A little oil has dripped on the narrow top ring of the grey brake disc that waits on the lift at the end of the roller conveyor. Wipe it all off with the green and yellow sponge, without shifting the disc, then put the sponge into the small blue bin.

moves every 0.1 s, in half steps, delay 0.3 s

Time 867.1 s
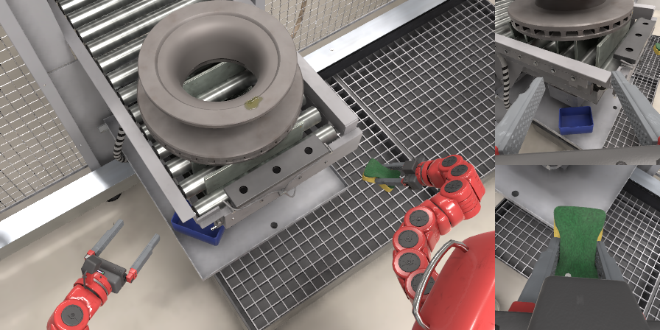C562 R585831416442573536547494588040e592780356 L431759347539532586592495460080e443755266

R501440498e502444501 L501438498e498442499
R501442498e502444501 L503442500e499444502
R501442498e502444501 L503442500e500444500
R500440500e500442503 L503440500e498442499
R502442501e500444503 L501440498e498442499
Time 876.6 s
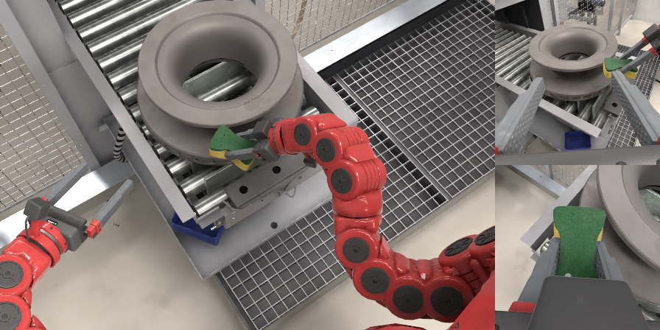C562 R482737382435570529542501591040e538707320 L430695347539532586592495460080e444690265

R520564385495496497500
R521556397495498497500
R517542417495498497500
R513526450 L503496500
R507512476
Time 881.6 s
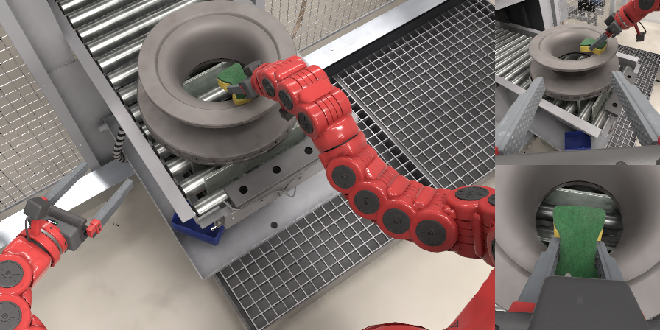C562 R486740430460576551579500562040e539702354 L430695347539532586592495460080e444690265

R491494481500510500500
R484494474500514500500
R483494468500516500500
R484494464500514500500
R490494459500512500500
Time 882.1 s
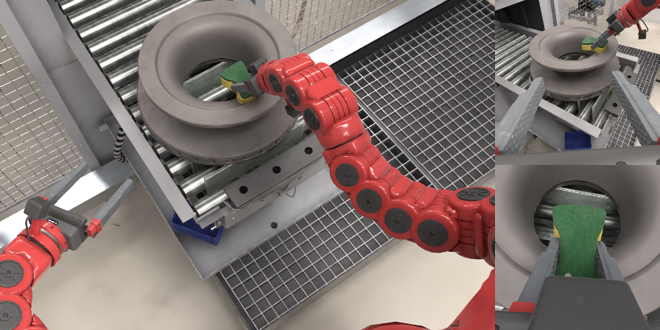C562 R486740429460576552580500560040e539703353 L430695347539532586592495460080e444690265

R494494454498510499500
R495488445498510499500
R495478438498510499500
R500460434499504502500e476482437 Le498498499
R510448434502496501500e484478432 Le497504505
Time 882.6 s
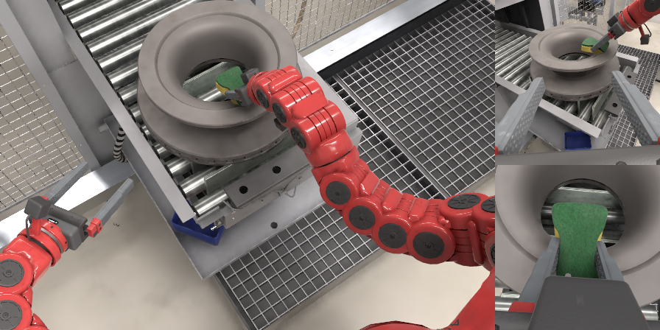C562 R483738421465576555585500553040e533703344 L430695347539532586592495460080e444690265

R516458416505488503500
R521480395507482505500
R523512374507480505500
R524530370507478505500
R523554374503478502500
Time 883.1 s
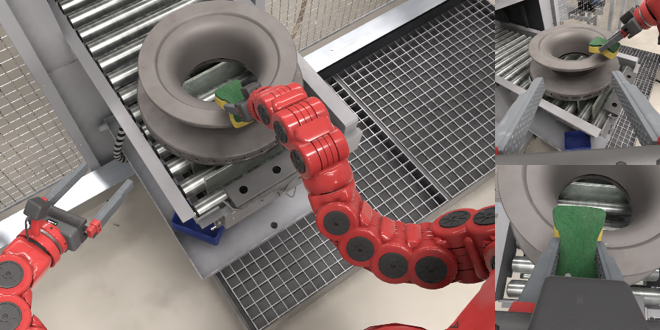C562 R484731405461574555582501557040e530701326 L430695347539532586592495460080e444691266

R524570382502478501500
R524582390497478500500
R526590391496476499500
R526588391493476500500e567556433
R526584394493476500500
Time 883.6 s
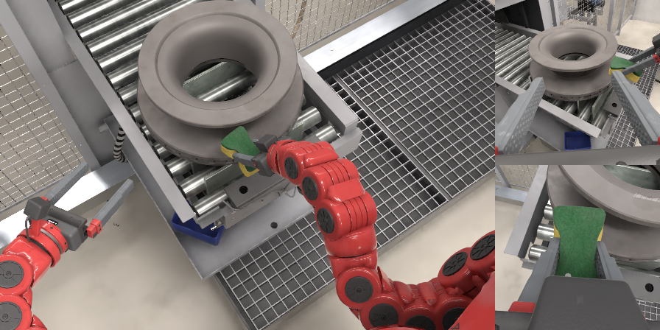C562 R489740381451571551573502568040e536708305 L431695347539532586592495460080e444691266

R525574402491478499500
R521558422491484499500
R515534452493490500500
R507516476
hold
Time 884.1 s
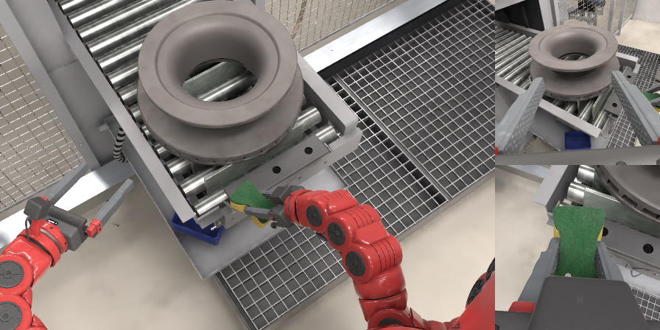C562 R493758359444573538560505580040e550718289 L431695347539532586592495460080e443691266

hold
hold
hold
R503504500 L504502498
R503512500e499514502 L503512500e498512499
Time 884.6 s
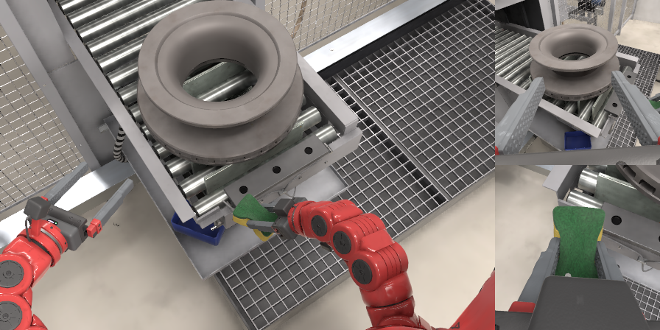C562 R494761355442574534558507581040e553720286 L430695347539532586592495460080e444691266

R503526500e499528502 L503524500e498526499
R504536498e499542502 L503536500e497538498
R503548500e499550502 L503546500e498548499
R503558500e500556500 L503556500e500556500
R503564500e502560501 L506564499e502564501
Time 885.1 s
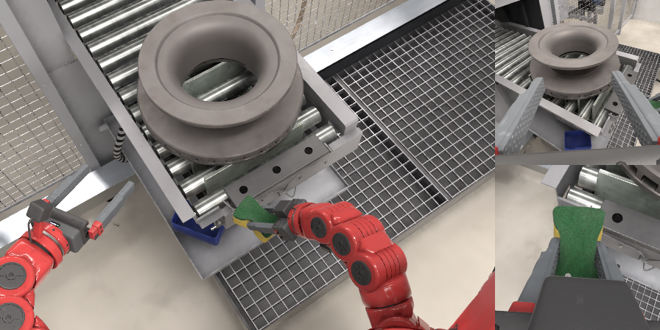C562 R494765355443574534558507581040e553724286 L430699347539532586592495460080e444694266

R503560500e499558502 L506560499e502560501
R503554500e499556502 L506554499e500556500
R503554500e499556502 L503554500e497554500
R503552500e499554502 L503552500e496552499
R503552500e499554502 L503552500e497554500
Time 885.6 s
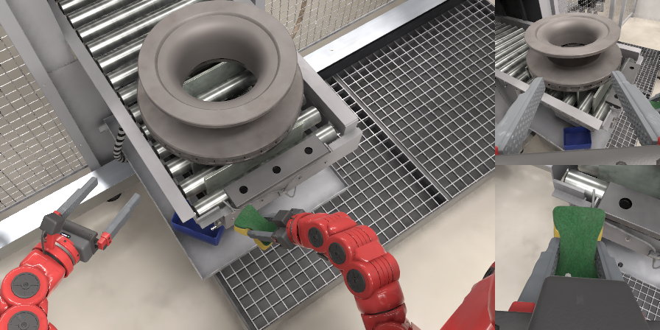C562 R494777355443574534558507581040e554733286 L431710347539532586592495460080e444705266

R503548500e498552503 L503548500e498550499
R503546500e498552503 L503546500e498550499
R503548500e499552502 L503548500e498550499
R503548500e496552502 L503548500e498550499
R503550500e497554500 L503550500e498552499
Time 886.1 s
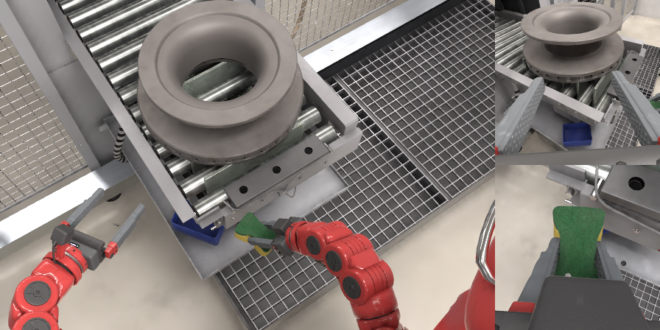C562 R494789355443574534558507581040e554747286 L430723347539532586592495460080e444718266

R503554500e499556502 L503554500e498556499
R503554500e499556502 L504554498e500556500
R503552500e499554502 L506552499e500554500
R503550500e499554502 L504550501e500552500
R501550498e499554502 L503550500e498552499
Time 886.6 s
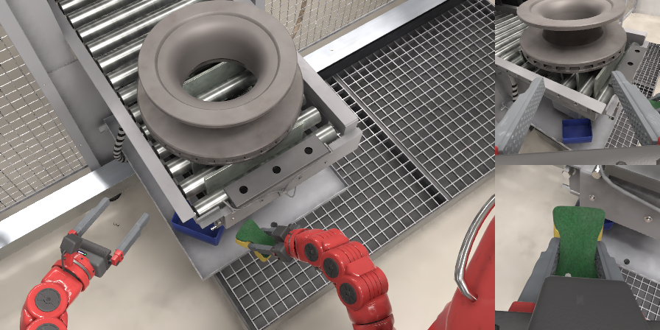C562 R495801355443574534558507581040e554758286 L430734347539532586592495460080e444730266

R501550498e499552502 L501548498e497550498
R501548498e499550502 L503546500e498548499
R503546500e499548502 L503546500e498548499
R503542500e496548502 L503542500e498546499
R503534500e493544503 L504534498e495542497
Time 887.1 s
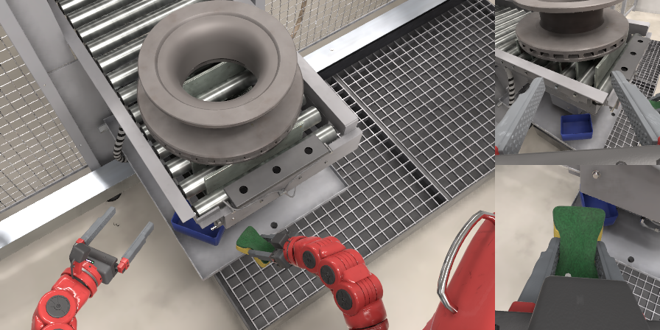C562 R494811355443574534558507581040e554767286 L430744347539532586592495460080e444739266

R503524500e496534502 L503522500e497528498
hold
L503502500
hold
hold
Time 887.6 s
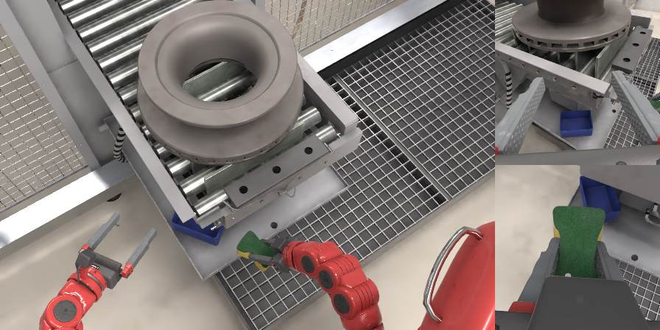C562 R495819355442574534558507581040e553777286 L430752347539532586592495460080e444748266

hold
hold
R500504500e496506502 L503504500e498506499
R501514498e496516502 L503512500e498516499
R503526500e497528500 L503526500e498528499
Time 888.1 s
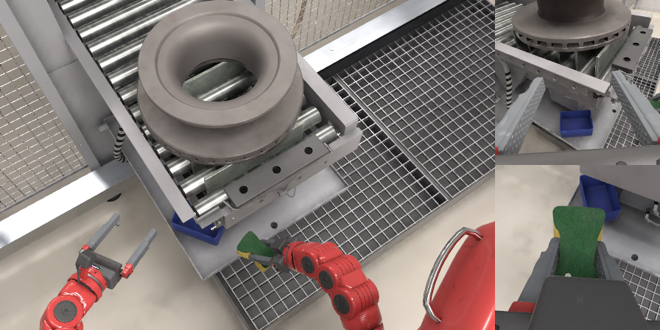C562 R495819355442574534558507581040e553778286 L430753347539532586592495460080e443748266

R503538500e499540502 L503536500e500540500
R503548500e499550502 L504548498e500550500
R503560500e500558503 L504558498e502560501
R503564500e502560501 L503564500e502562501
R503560500e500558503 L503560500e500558500
